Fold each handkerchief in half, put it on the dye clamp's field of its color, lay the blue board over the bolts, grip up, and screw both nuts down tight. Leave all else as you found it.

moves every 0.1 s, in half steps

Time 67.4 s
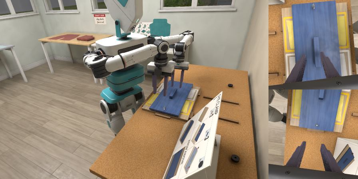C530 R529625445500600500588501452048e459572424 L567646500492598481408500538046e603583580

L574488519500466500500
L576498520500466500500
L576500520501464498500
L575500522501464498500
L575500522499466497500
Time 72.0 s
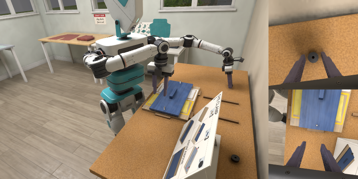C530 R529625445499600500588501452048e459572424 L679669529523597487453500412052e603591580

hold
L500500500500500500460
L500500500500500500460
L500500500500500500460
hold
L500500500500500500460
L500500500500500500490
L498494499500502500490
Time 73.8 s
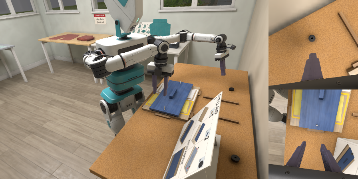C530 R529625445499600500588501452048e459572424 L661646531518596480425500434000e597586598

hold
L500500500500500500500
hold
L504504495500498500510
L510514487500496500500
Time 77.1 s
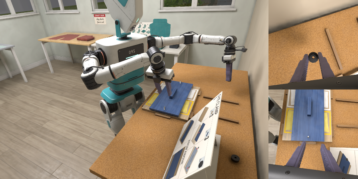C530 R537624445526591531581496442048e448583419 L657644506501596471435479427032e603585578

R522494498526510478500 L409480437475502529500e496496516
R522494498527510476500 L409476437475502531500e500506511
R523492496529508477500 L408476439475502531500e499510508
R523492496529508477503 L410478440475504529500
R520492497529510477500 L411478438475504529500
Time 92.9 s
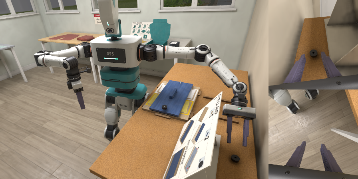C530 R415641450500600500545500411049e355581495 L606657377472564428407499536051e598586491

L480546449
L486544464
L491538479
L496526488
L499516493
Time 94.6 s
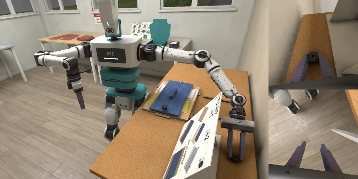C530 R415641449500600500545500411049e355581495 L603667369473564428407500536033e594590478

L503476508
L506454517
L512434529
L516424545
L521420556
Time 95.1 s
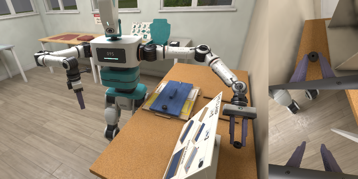C530 R415641449500600500545500411049e355581495 L606652377473564428406501535033e598586490

L524422564
L524426570501502503500e509482575
L514436579501506503500e505490579
L498450585499512502500e501490578
L474468591499520502500e496488574
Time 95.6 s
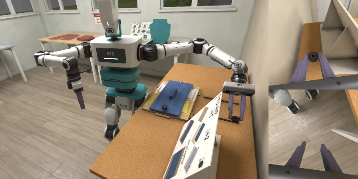C530 R415641450500600500545500411049e355581495 L609634399469564430409500541033e600581512

L454486593502528501500e493498571
L439498592502532501500e491502565
L433504592499534502500
L429508590501534503500
L426506587501536503500
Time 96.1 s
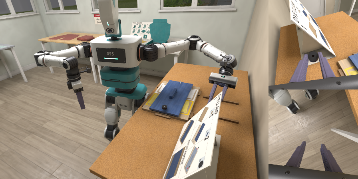C530 R415641450500600500545500411049e355581495 L592634424451565442424500565033e598581531

L419506579501538503500
L410506569501536503500
L402508556502536501500
L397508543500538500500e499504504
L394506528499536502500e504508489
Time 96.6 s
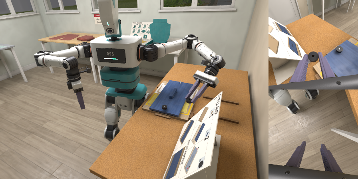C530 R415641450500600500545500411049e355581495 L566636440434565462450501587033e595581539

L392504517501534503500e510504476
L392504506502532501500e515504458
L393506493500530500500e517502447
L396504486499528502500e518502434
L396504484499526502500e515502424
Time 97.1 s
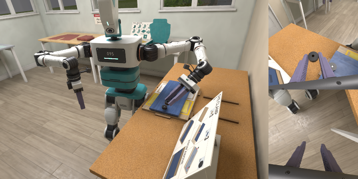C530 R415641450500600500545500411049e355581495 L536637440426565483478500597033e599582526

L397504482499526502500e513506415
L397504482500526500500e508514404
L402504482500524500500
L410504483499522502500
L434502486499516502500
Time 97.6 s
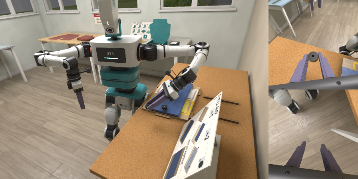C530 R415641449500600500545500411049e355580495 L510638435423564502502499600033e600584500

L461500491500510500500
L482500497
hold
hold
hold
hold
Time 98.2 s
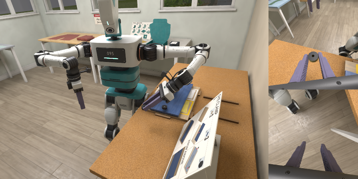C530 R415641450500600500545500411049e355580495 L506638434424564504504499600033e599585494

B500500504
B500500512
B500500520
B500500528
B500500536
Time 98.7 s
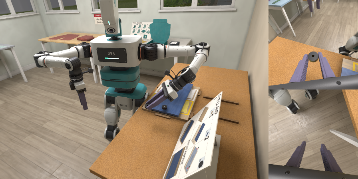C530 R420641446500600500550500413049e358580488 L512638436424564499498499600033e602585501

R503500499 L502500501 B500500543
B500500549
B500500555
B500500561
B500500567
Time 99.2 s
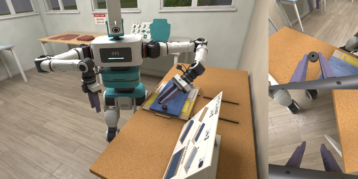C530 R440641438500600500566500425049e371580467 L532638447425564484478499598033e607585528

B500500571
B500500574
B500500577
B500500579
B500500580
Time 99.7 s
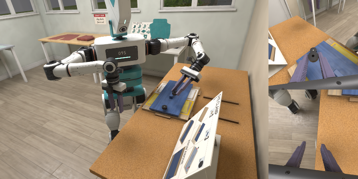C530 R468641434500600500583500445049e397580441 L555639466432564465454499589033e605585568

B500500580
B500500579
L499500502 B500500578
B500500576
L500500500 B500500572
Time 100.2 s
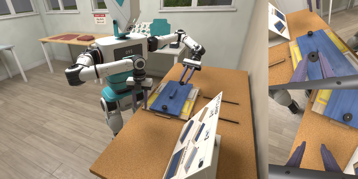C530 R504641440500600500597500476049e431580424 L575639499447564444427499568033e590585608

B500500568
B500500564
B500500559
B500500553
B500500546
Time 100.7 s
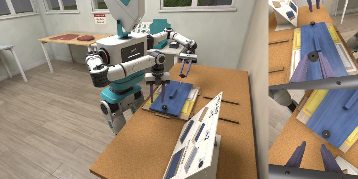C530 R528641451500600500600500500049e461580418 L582639525462564433413499549033e571585635

B500500539
B500500532
R498500499 B500500525
L499500497 B500500516
B500500508
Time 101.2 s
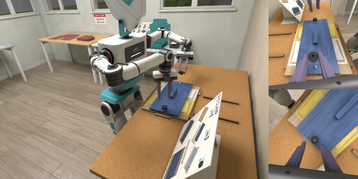C530 R538641458500600500599500511049e475580417 L584639538470564430408499538033e560585646

hold
L501500498
hold
hold
R500502500
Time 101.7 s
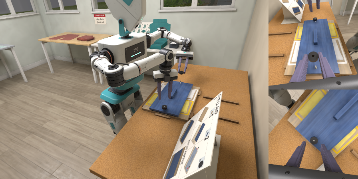C530 R538641458500600500599500511049e475580417 L584639538470564430408499538033e560585646

R500508500500504500500 L500506500
R502518501500510500500 L499516502
R504538500500518500500 L499530504
R504554500500524500500 L500540504500498500500
R502558501500518500500 L500544504
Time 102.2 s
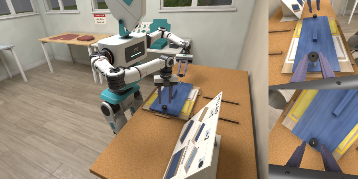C530 R539651458500600500600500497049e475584417 L583646539471564429407499538033e560585646

R502556501 L500542504501498498500
R500542500 L500532504
R500524500 L501520503
R500512500 L499508502
hold
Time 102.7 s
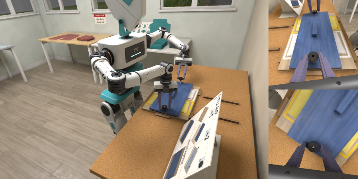C530 R539659458500600500600500496049e476589417 L583652540472565429407500537033e561585645

L500500500
hold
R500498500500502500500
R500500500 L500504500
R501504498 L500510500498500499500
R501506498500502500500 L500512500
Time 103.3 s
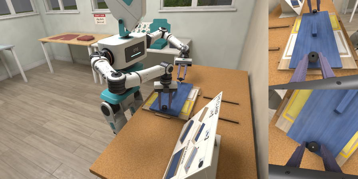C530 R539659458500600500600500494049e476589417 L584654540472564429407500537033e561585645

L500510500
R500502500498502499500 L500510500
R500504500 L500512500
L500512500
L500510500
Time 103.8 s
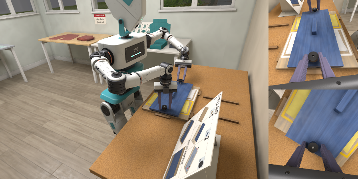C530 R539660458500600499600500493049e476590417 L584656539472564429407500537033e562585644

L500510500
L500510500
hold
hold
L500500500502500501515
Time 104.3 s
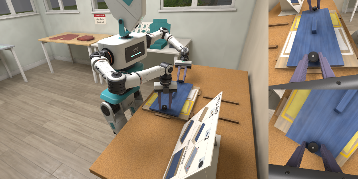C530 R539660458500600499600500493049e476590417 L584658539472564429407500537033e563585644

hold
hold
hold
hold
L500500500502498501500
L501500498504494501500
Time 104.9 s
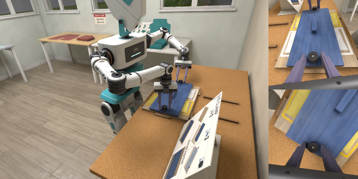C530 R539660458500600499600500493049e476590417 L584658539472565429407500536048e563585644

L501502498512486503500
L503502499518480503500
L503500499521478502500
L501502498523476503500
L501502498522476505500
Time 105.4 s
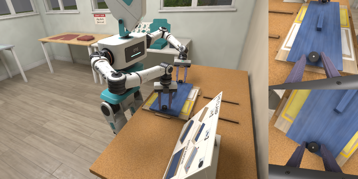C530 R539660458500600499600500493049e476590417 L584659539483576437402493518048e562584645

L503500499522476505500
L502502501523476503500
L500502500523474503500
L500500500522474505500
L500500500522476505500
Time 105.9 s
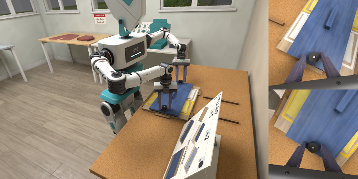C530 R539660458500600499600500493049e476590417 L584659539493587452401488492048e566585642

L502500501522476505500
L500500500524474505500
L500500500525474503500
L499500502523476503500
L499500502523476503500
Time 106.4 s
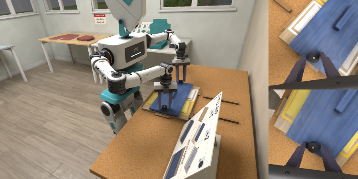C530 R539660458500600499600500493049e476590417 L584659539499596471406489467048e575588633

L499500502523476503500
L499498502523476503500
L499498502523476503500e536502448
L497498501522476505500
L497498501520476504500
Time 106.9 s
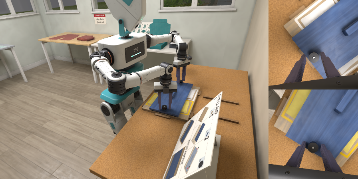C530 R539660458500600499600500493049e476590417 L584658540501600492417496444048e585590620

L497506501514484502500
L498514499508492501500
L499512502504496501500
hold
L500500500
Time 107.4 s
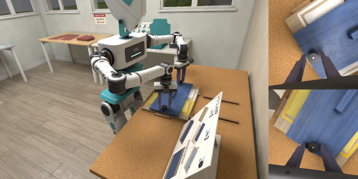C530 R539660458500600499600500493049e476590417 L584660540500600500423500437048e588591615

hold
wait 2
R500500500500502500460 L500500500500500500460
R500500500500502500460 L500500500500500500460
R500500500500500500460 L500500500500500500460
hold
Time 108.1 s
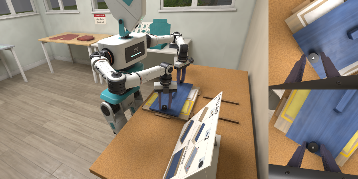C530 R539660458500600499600500492035e476590417 L584660540499600500423500437045e588591615

R500500500500500500465 L500500500500500500460
R500500500 L500500500500500500490
R500500500500516500500 L500500500500514500490
R500500500500554500500 L500500500500546500490
R500500500500586500500 L500500500500574500500
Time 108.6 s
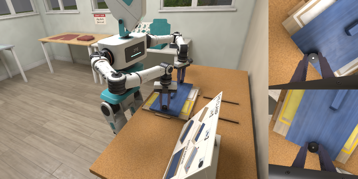C530 R539660458500600499596500474032e476590417 L584660540500600500413500450032e588591615

R500500500501596498500 L500500500500590500500
R500500500501598498500 L500500500500596500500
R500500500500598500500e500498500 L500500500500598500500e501496498
R500500500500598500500 L500500500500598500500
R500500500500598500500 L500500500500598500500
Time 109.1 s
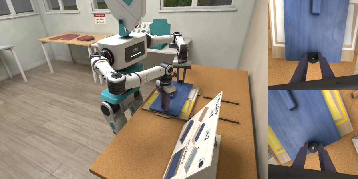C530 R539660458500600500536500407032e475591417 L584660540500600500407500538032e588591614

R500500500500598500500 L500500500500598500500
R500500500500598500500 L500500500499598502500
R500500500500598500500 L500500500499598502500e500494500
R500500500500598500500 L500500500500598500500
R500500500500598500500 L500500500500598500500
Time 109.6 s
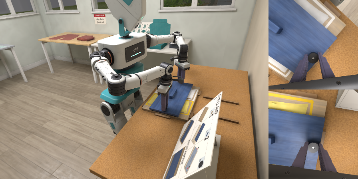C530 R539660458500600500445500417032e475592417 L584660540500600500477499597032e588590615

R500500500500598500500 L500500500500598500500
R500500500498598499500e502500501 L500500500500598500500
R500500500498598499500 L500500500500598500500
R500500500500598500500 L500500500500598500500e501496498
R500500500500600500500 L500500500499598502500
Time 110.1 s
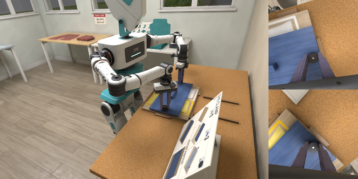C530 R539660458500600500400500496032e475593418 L584660540500600501565500576032e588591614

R500500500500600500500 L500500500499598502500
R500500500500598500500 L500500500500598500500
R500500500500582500500 L500500500500584500500
R500500500500544500500 L500500500500544500500
L500500500500512500500
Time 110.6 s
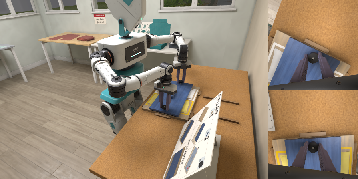C530 R539660458500600500425500566032e475595418 L584660540500600501599500510032e588591614

hold
hold
R500500500500500500512 L500500500500500500512
hold
hold
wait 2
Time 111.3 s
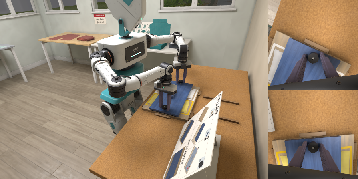C530 R539660458500600500425500567044e475595418 L584660540500600501600500509044e588591614

hold
R500500500500482500500 L500500500500482500500e501494498
R500500500500440500500 L500500500500440500500
R500500500500408500500e497488497 L500500500500408500500
R500500500500396500500 L500500500500396500500
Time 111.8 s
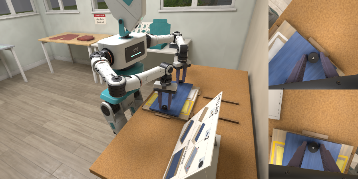C530 R539660458500600500405500532044e475594418 L584660540500600501588500548044e588590614

R500500500500394500500 L500500500500394500500
R500500500500394500500 L500500500500394500500
R500500500500392500500 L500500500500392500500e500496500
R500500500500392500500 L500500500500392500500
R500500500500394500500 L500500500500394500500
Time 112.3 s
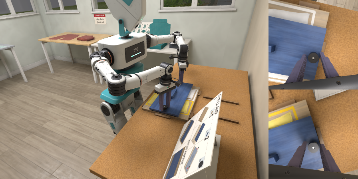C530 R539660458500600499424500435044e475592418 L584660540500600500504500600044e588590614

R500500500500394500500 L500502500500394500500
R500500500500394500500 L500500500500394500500
R500500500500394500500 L500500500500394500500e500496500
R500500500500394500500 L500500500500394500500
R500500500500394500500 L500500500500394500500
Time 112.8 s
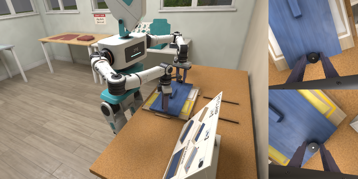C530 R539660458500600500517499401044e475591417 L584660540500600500417500555044e588591615

R500500500500394500500 L499500502500394500500
R500500500499394502500 L500500500501394498500
R500500500499394502500e504490501 L500500500500394500500
R500500500500392500500 L500500500500392500500
R500500500502392501500 L500500500500392500500
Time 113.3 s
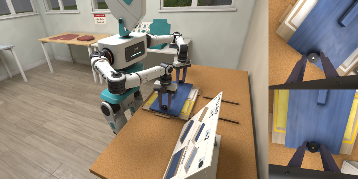C530 R539660458500600499593499464044e475590417 L584660540500600500410500457044e588591615

R500500500502394501500 L501500498500394500500
R500500500500394500500 L500500500502394501500e502496501
R500500500500394500500 L500500500502394501500
R499500502499394502500 L500498500501394498500
R500500500500394500500 L500500500501394498500
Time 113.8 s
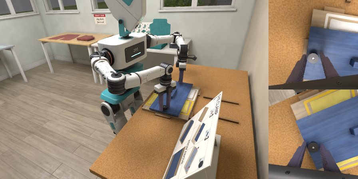C530 R539660458500600500585500552044e475590417 L584660540499600500480500402044e588591615

R500500500500394500500e502492501 L500502500500394500500
R500500500500394500500 L500500500500394500500
R500500500500394500500 L500500500500394500500
R500500500500394500500 L500500500500394500500
R500500500500410500500 L500500500502410501500e501498496
